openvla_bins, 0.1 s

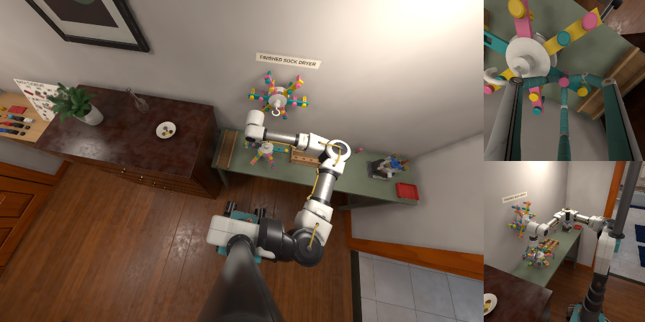R 74 -104 1028, 4 29 95, -98 -17 10, 21, tips 0 -18 199, 13 8 198, -15 8 199. Base. Camera 1852, 0 -36 -93

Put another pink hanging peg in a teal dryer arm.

128 128 128 128 128 128 40 128 126 128 130 129 128 127 129 128 128 128 128
